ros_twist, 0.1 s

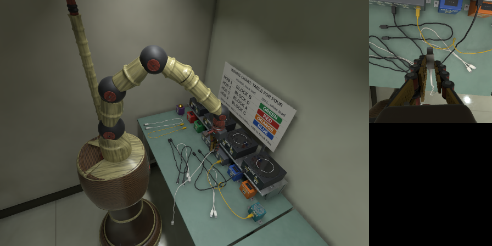R 581 -118 309, 6 1 -100, 29 -96 1, 15. Base. Camera 124 -779 1164, 27 71 -65, 95 -30 7

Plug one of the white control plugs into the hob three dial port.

twist: {linear: {x: 0.135, y: 0.074, z: -0.205}, angular: {x: -0.01, y: -0.03, z: -0.40}}
gripper: {position: 0.000}
cmd_vel: {linear: {x: 0.000, y: 0.000}, angular: {z: 0.00}}
